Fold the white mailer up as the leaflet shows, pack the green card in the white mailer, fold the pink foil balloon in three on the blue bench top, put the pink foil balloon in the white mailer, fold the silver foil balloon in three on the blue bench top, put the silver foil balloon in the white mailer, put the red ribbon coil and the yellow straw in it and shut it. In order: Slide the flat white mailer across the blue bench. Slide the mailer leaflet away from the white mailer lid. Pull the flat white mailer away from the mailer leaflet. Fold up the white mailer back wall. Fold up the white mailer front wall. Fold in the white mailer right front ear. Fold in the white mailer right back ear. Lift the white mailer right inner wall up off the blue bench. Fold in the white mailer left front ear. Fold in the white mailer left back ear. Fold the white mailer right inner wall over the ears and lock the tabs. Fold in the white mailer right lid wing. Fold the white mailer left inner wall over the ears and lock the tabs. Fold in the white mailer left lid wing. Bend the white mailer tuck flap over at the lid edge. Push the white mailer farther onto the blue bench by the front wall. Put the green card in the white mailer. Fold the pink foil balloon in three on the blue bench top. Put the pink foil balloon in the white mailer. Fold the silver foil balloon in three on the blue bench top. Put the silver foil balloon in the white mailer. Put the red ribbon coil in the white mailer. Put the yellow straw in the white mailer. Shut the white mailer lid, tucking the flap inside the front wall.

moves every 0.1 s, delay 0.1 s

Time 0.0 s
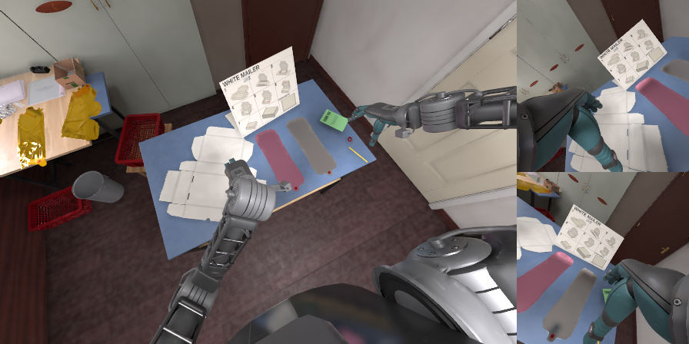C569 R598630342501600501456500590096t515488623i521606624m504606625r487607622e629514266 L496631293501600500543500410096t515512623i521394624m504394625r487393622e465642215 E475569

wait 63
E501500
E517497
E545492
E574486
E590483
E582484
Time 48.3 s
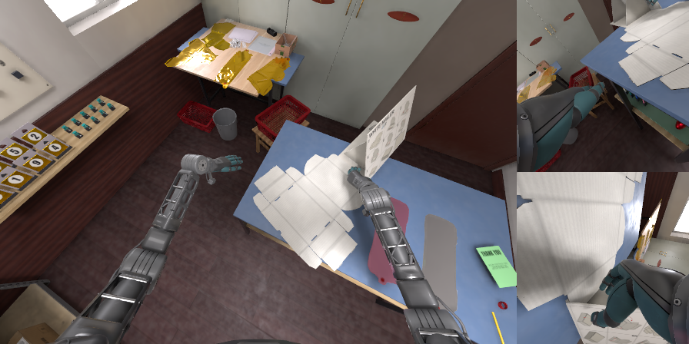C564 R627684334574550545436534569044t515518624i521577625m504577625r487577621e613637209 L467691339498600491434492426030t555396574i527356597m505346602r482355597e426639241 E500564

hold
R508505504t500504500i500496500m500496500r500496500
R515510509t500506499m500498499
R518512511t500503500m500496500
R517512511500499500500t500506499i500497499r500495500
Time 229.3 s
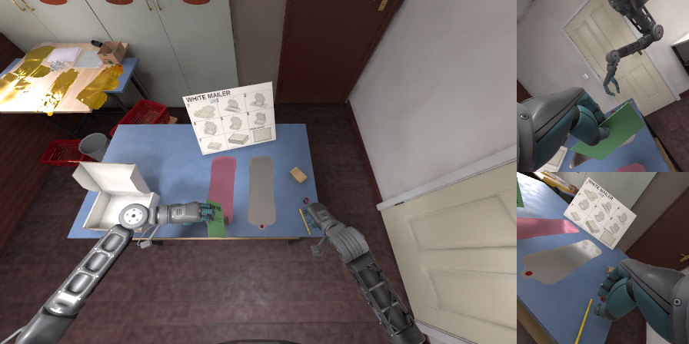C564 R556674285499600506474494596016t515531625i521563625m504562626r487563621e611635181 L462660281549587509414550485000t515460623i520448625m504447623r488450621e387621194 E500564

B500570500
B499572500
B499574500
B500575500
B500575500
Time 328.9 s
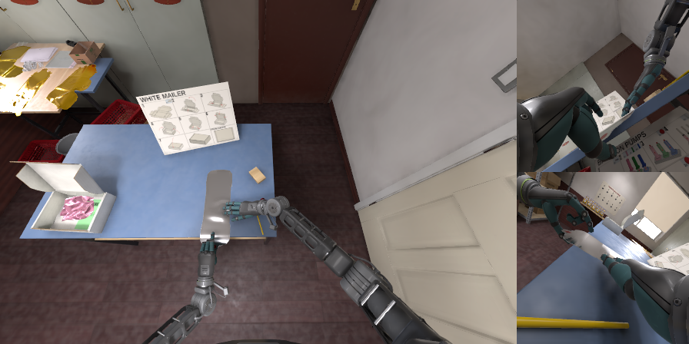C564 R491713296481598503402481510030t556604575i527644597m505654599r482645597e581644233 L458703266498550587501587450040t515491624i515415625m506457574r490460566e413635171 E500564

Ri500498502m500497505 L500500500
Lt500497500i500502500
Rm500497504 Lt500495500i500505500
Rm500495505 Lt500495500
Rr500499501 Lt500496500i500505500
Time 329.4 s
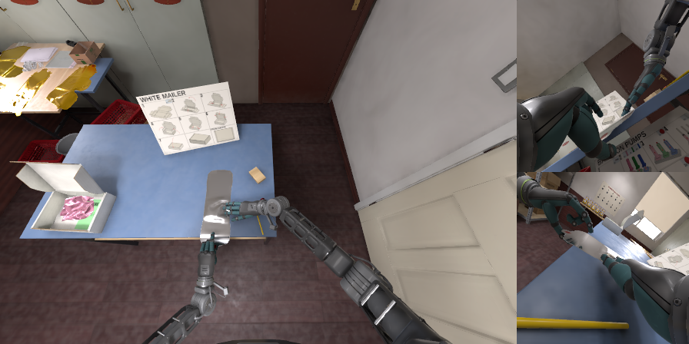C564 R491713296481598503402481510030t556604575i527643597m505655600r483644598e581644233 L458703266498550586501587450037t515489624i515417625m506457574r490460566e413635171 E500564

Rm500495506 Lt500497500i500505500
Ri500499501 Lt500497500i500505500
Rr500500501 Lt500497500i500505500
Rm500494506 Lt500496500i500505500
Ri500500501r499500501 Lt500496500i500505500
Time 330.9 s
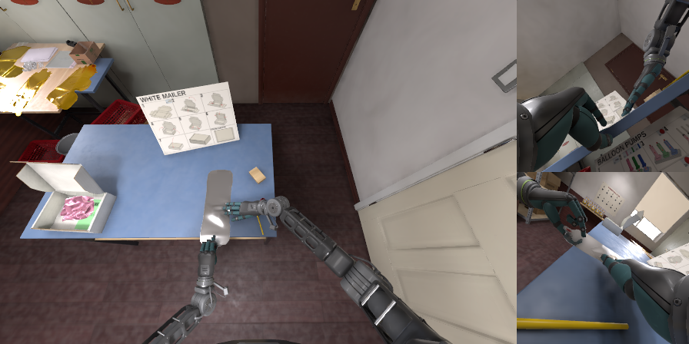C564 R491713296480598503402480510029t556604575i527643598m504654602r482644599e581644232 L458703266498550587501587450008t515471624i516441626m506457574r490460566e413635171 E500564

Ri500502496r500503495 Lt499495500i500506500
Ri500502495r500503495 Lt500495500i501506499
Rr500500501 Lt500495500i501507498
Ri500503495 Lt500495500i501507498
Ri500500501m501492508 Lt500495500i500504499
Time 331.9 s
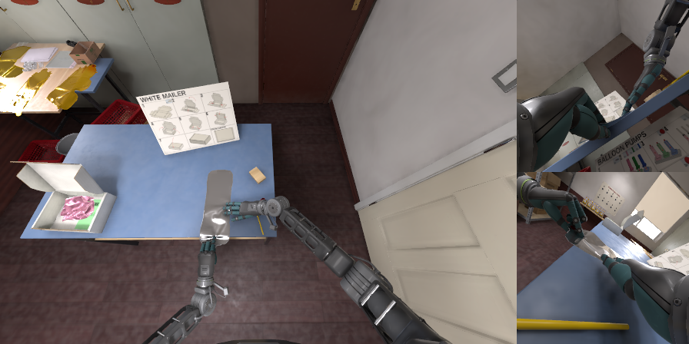C564 R491713296481598503402481510030t556604575i527644596m504654601r482645597e581644233 L458703265498550587501587450000t514460626i516446626m506457574r490460566e413635170 E500564

Rm501491509 Lt501490496i502512496m500500497r500500497
Lt501489496i502514495
Rm501491509 Lm500500497r500500497
Lm500500497r500500497
Rm500491509 Lm500500497
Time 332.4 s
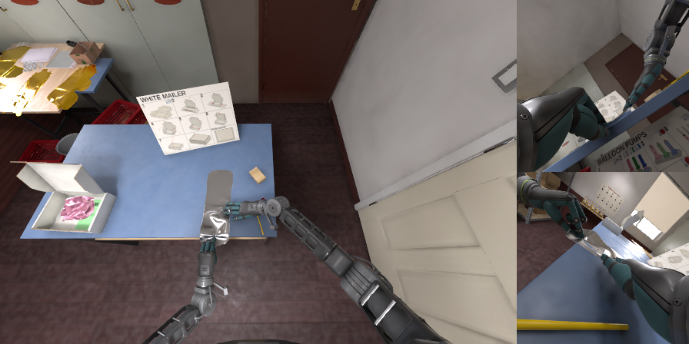C564 R491713296481598503402480510030t556604575i527644597m505654601r482645597e581644232 L458703266498550587501587450000t514459625i516446626m506456571r490459563e413635171 E500564

Lm500500497r500500497
Rm500491510 Lm500500497r500500497
Lm500500497
Lm500500497r500499498
Lm500499498
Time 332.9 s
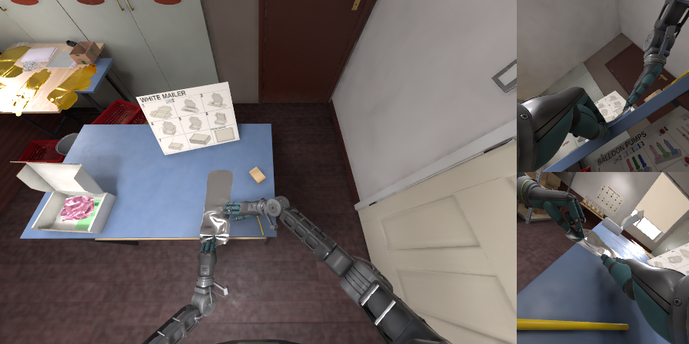C564 R491713296481598503402480510030t556604575i527644597m504654602r482645597e581644232 L458703266498550587501587450000t514459625i516445626m506456567r490459559e413635171 E500564

Lr500499499
Lm500499499r500499499
hold
Rm500492509
hold
Rm500492508
Rm500491509
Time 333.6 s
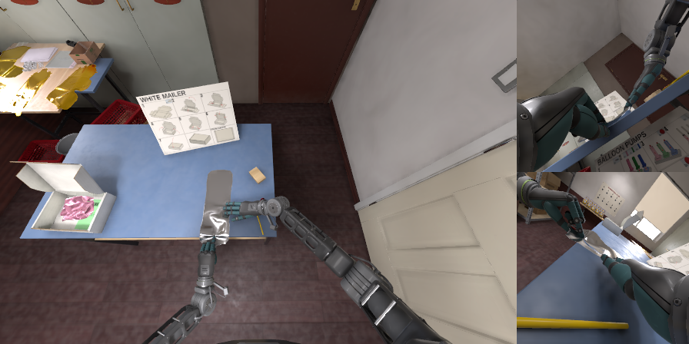C564 R491713296480598503402480510030t556604575i527644597m504654602r482645597e581644232 L458703266498550587501587450000t514459625i516445626m506455564r490458557e413635171 E500564

Rm500492508
hold
Rm501491508 L500500500
L500487503495499500500e496491488
L500468509487498500500e489480475
Rm500490509 L501463512483498499500e490478472
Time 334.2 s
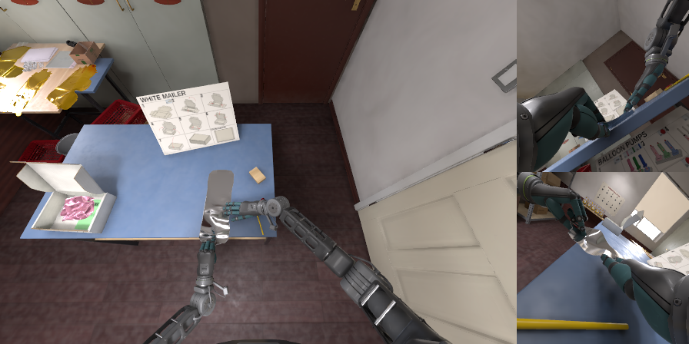C564 R491713296481598503402480510030t556604575i527644597m505653602r482645597e581644232 L458700267497555584501584445000t514459625i516445626m506455564r490458557e412634169 E500564

Rm500490510 L501471514482500499500e499483476
L501479514481500500500e512489476
Rm500490510 L501481514481500500500
L501484513483500499500
L500486512487500499500e518502494
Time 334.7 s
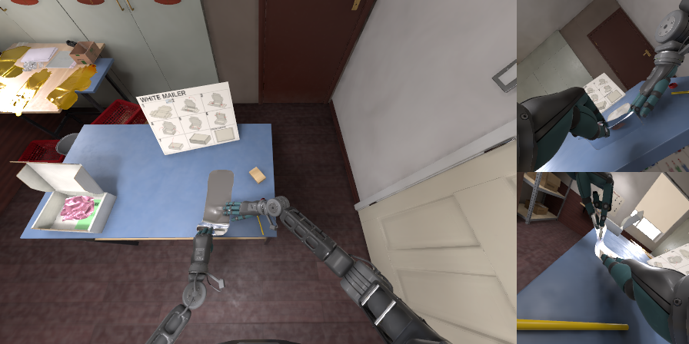C564 R491713296480598503402480510029t556604575i527644597m504653602r482645597e581644232 L458687274498580560503560420000t514459625i516446626m506455564r490458557e416626155 E500564

L500488512488500500500e487505513
L499490515486500500500e467509531
L500493517483500500500e464512542
Rm501490510 L500494519481500500500
L500494519480500499500
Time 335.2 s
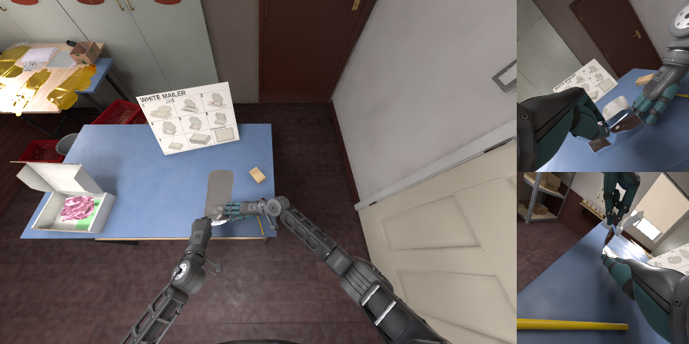C564 R491713296480598503403480510029t556604575i527644597m504652602r482645597e581644232 L458681281498593537504537407000t514459625i516446626m506455564r490458557e410630163 E500564

L500494519480500499500
Rm500491510 L500495519480500499500
L500497521480500499500
Rm500492509 L500500522481500499500
Rm500492508 L500502523481500499500
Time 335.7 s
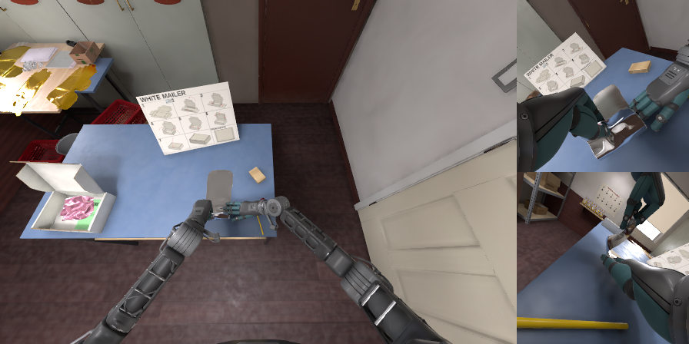C564 R491713296480598503403480510029t556604575i527644596m505653603r482645597e581644232 L457679291500600502504502400000t514460625i516446626m506455564r490458557e404637189 E500564

Rm499491509 L499505524481500499500i502513496
L499506525481500499500
Rm500493507 L500506524481500499500
L500503517487500500500
Rm500493507 L500501507494500500500
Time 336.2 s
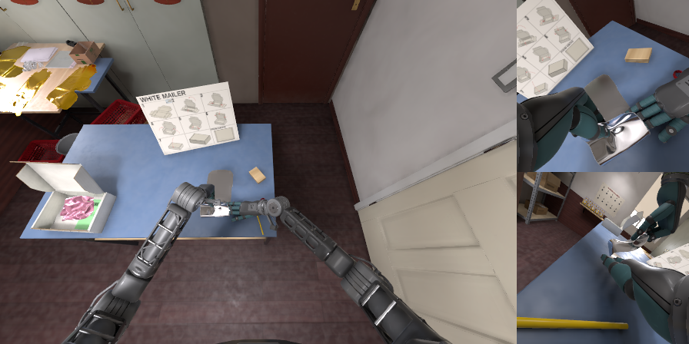C564 R491713296480598503403480510029t556604575i527644596m505653603r482645597e581644232 L457682302501595468503468405000t514460626i516447626m506455564r490458557e412642214 E500564

hold
Rm499492508
hold
hold
hold
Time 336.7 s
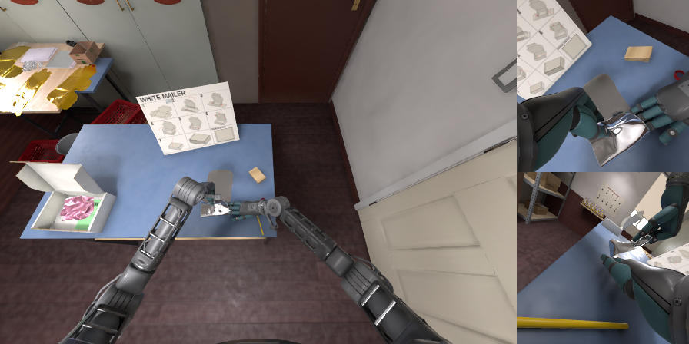C564 R491713296480598503403480510030t556604575i527644596m505653602r482645597e581644232 L457682303501594465503465406000t514460626i516447626m506455564r490458557e413642218 E500564

Rm499493507
hold
hold
hold
hold
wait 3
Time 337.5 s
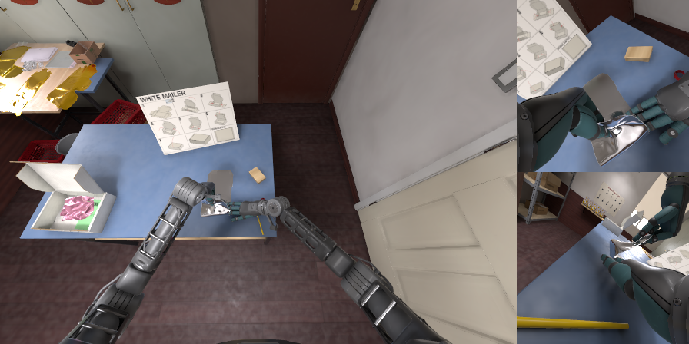C564 R491713296480598503402480510030t556604575i527644596m504653602r482645597e581644232 L457682303501594465503465406000t514460626i516447626m506455564r490458557e413642218 E500564

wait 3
L500504505497500500500
R501503498m500493508 L500508511493500500500
R502498499 L500509514492500500500
R503493499 L500509512492500500500
R508493499 L500508508494500500500
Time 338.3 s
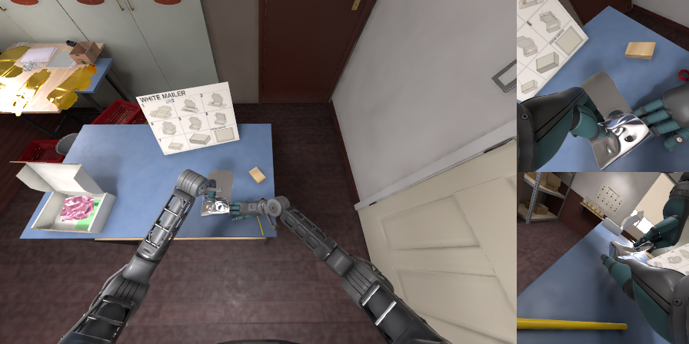C564 R491712296481598503402481510029t556604575i527644596m504651604r482645597e582644232 L457685307501590457503457410000t514460626i516447626m506455564r490458557e416642224 E500564

R514494500499501498500 L500507507496500499500
R520495500m501498501 L500506506497500499500
R522496501500501500500m501501499 L499506505
R520492502500501503500m500505494 L500506504499500500500
R515487502500501507500m500506494 L500507504499500500500
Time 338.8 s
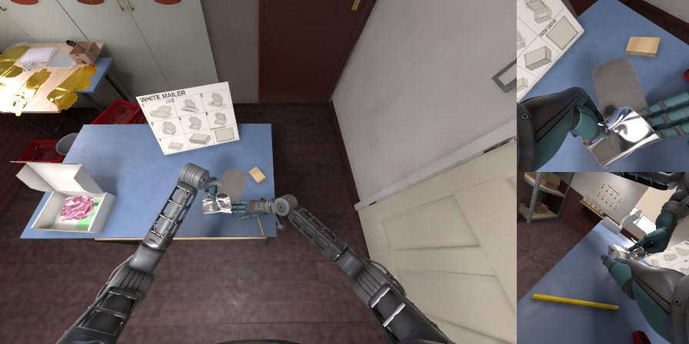C564 R500709296482598503402482511027t556604575i527644597m505648608r482645597e588643231 L457688310502587451503451413000t514460626i516447626m506455564r490458557e419641230 E500564

R509482502501500511500m500505495 L500511506
R504479503502500512500 L500516508
R501486502501500508500 L500518508
R500495501m500501499 L499519508
R500499501500500501500m500501498 L499517505
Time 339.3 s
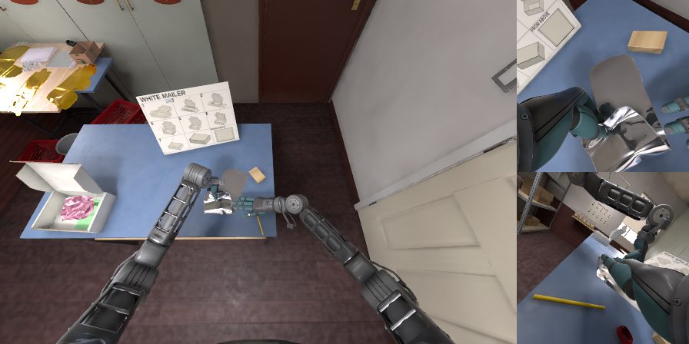C564 R503700298467594504407466511030t556604575i527644597m505654602r482645597e594643227 L457696314502587450502450413000t514460626i516447626m506455564r490458557e421641233 E500564

L500514502
L500509499
Rm500501498
Rm500501498
Rm500502497
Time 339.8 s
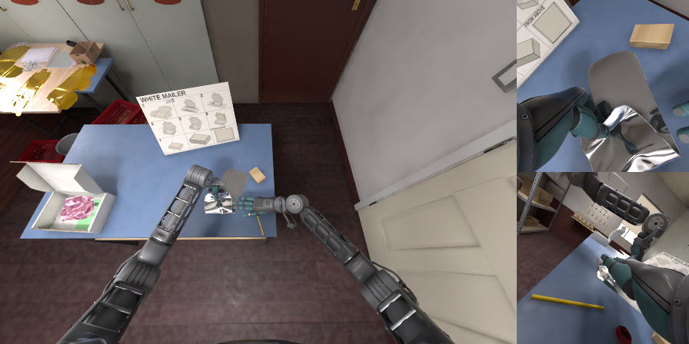C564 R503700298466594504407466511029t556604575i527644597m505652605r482645597e594643227 L457700315502587451502451413000t514461626i517449626m506455564r490458557e422641233 E500564

hold
Rm500503496
R500500501500501499500
R499499509499507497500
R499497518498513495500
R498496523498516493500
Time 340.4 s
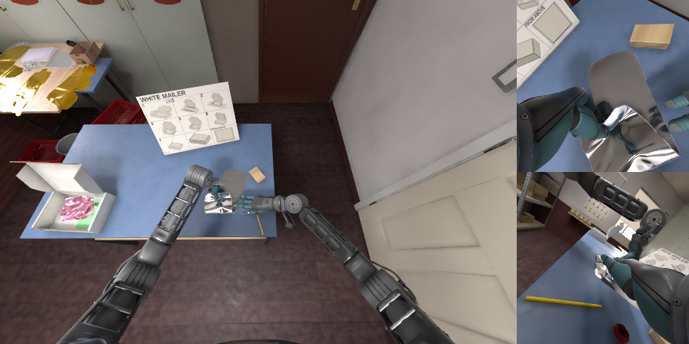C564 R503700300469595505407469518028t556604575i527644597m505651606r482645597e594643227 L457700315502587451502451413000t514461626i517449626m506455564r490458557e422641233 E500564

R498496524498516493500
R498497524498516493500
R499499523498515494500 L500502498
R499509516498511495500 L500498497
R500521508499506497500 L501494497
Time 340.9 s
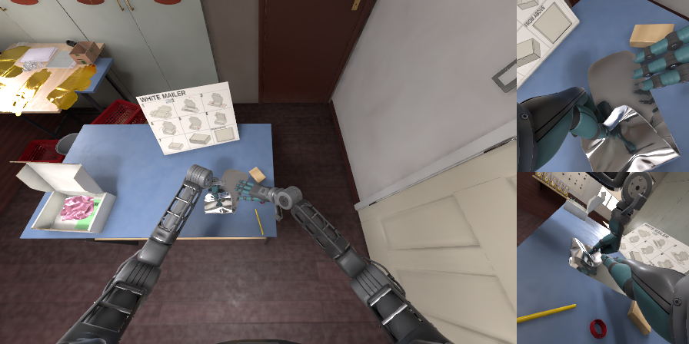C564 R502699313483598508413481545028t556604575i527644597m505651606r482645597e588643231 L457700315502587451502451413000t514461626i517448626m506455564r490458557e422641233 E500564

R500529502 L501491497
R500531500 L500491498
R501525499 L500494499
R501516499
R497509503500496500500
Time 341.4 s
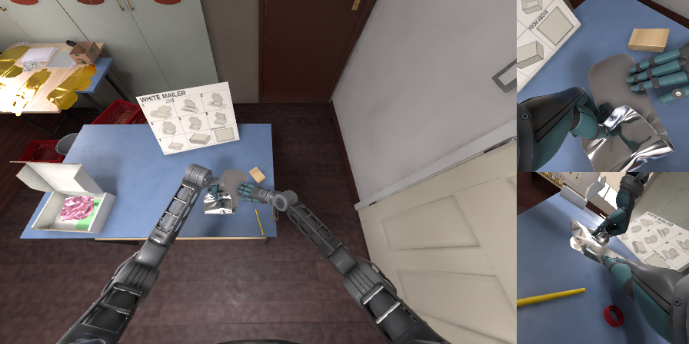C564 R502712315484598509414482548030t556604575i527644597m505654602r482645597e583644232 L457696314502587450503450413000t514461626i517448626m506455564r490458557e421641232 E500564

R490505507499491499500m499501498
R486503510499489498500 L499500500
R485503511499489498500m500500499
R486503510499489498500m500499499
R486503510499489498500m500499500
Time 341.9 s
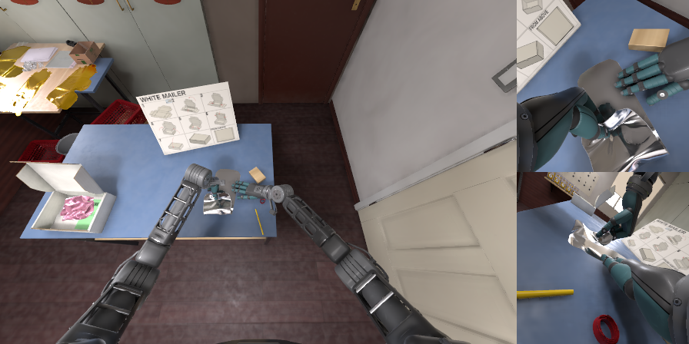C564 R497713320482598507408481534031t556604575i527644596m504656599r482646597e578641240 L457697313502587450503450413000t514461626i517448626m506455564r490458557e421641232 E500564

R486503510499489498500m500499499r500499501
R487503509498489498500i500499501m500499498
R492503505498493498500m500500497
R497502501499497498500m500500497r501498501
Rm500498500
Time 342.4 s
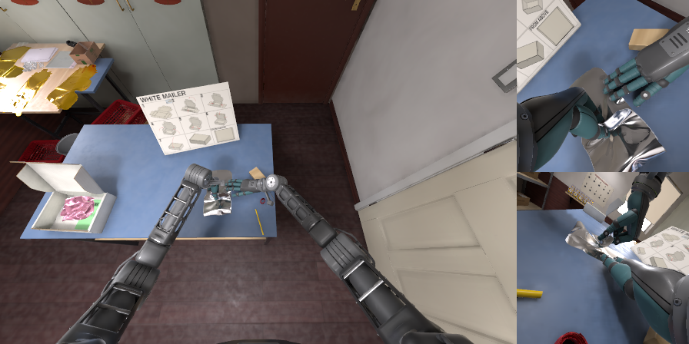C564 R491713324481598504404481519031t556604575i527644596m504656597r482646596e567636251 L457696314502587450503450413000t514461626i517448626m506455564r490458557e421641232 E500564

R501502499i500498502m500497505r501497502
hold
Rm500498505r500497503
Ri500498502m500497505r500497504
Ri500498502m500497505r500497504
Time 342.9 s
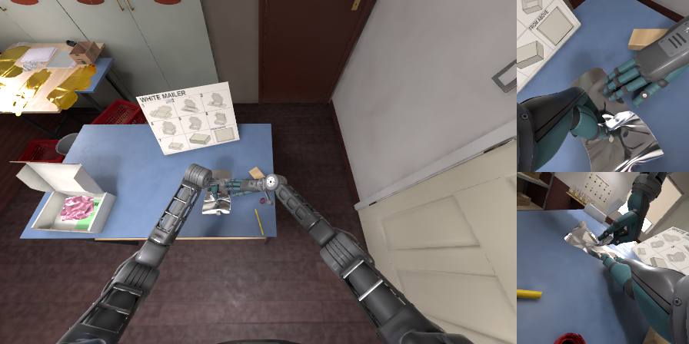C564 R490713324481598504404481519031t556604575i527644596m504656599r483644597e567636251 L457697314502587450502450413000t514461626i517448626m506455564r490458557e421641232 E500564

Rm500496506
Rr500498503
Rm500495506
Rm500497504r499499502
Ri501499501
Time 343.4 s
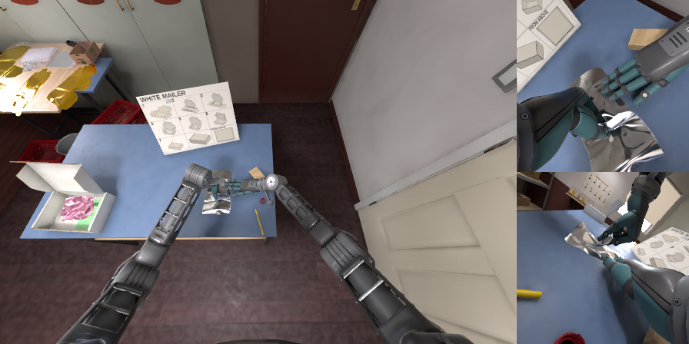C564 R490713324481598504404480519030t556604575i527643597m504655600r483644598e567636251 L457697314502587450502450413000t514461626i517448626m506455564r490458557e421641232 E500564

Ri501500501
hold
Rm500496504
hold
Ri500499501
Rm500493506
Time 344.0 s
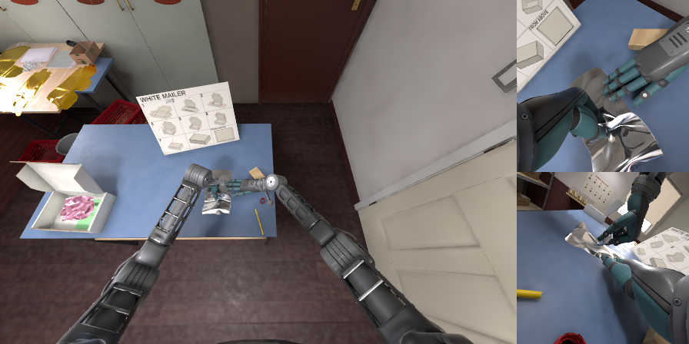C564 R490713324481598504404480519030t556604575i527643597m504655600r483645598e567636251 L457697314502587450502450413000t514461626i517448626m506455564r490458557e421641232 E500564

Rm500493507
Rm500493507r499498501
Rm500493508
hold
Ri499500500r499499501
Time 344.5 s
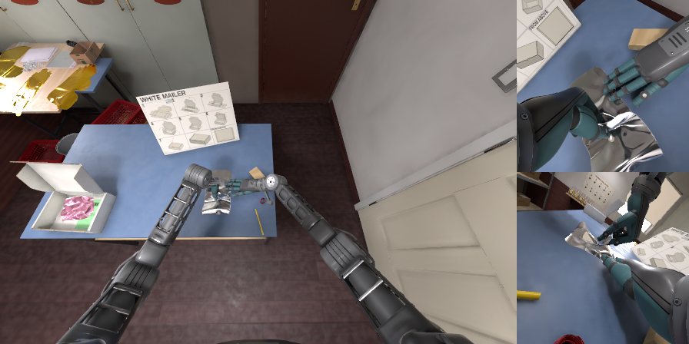C564 R490713324481598504404480519030t556604575i527643598m504654600r482644598e567636251 L457697314502587450503450413000t514461626i517448626m506455564r490458557e421641232 E500564

Rm501492508 L500502500
Rm501492509r500500501 L500504501
L500506502
Ri500500499 L500506502
R501502498 L500507501
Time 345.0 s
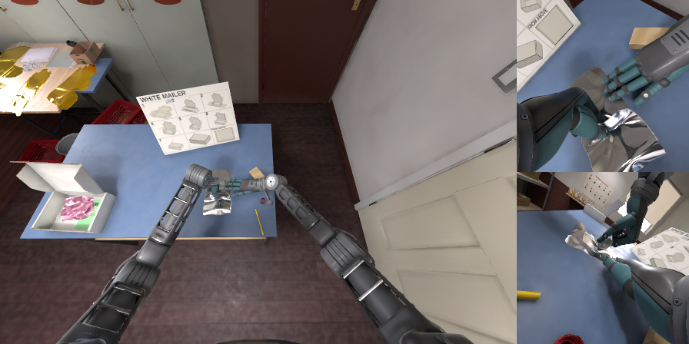C564 R490713324481598504404480519030t556604575i526643597m505654600r482644598e567636251 L457698314502587450503450413000t514461626i517448626m506455564r490458557e422641233 E500564

R499499499m500491510r500500499 L499507501
R498497499 L500505501
R497495499
R498488499 L500502500
R499477500m501497503
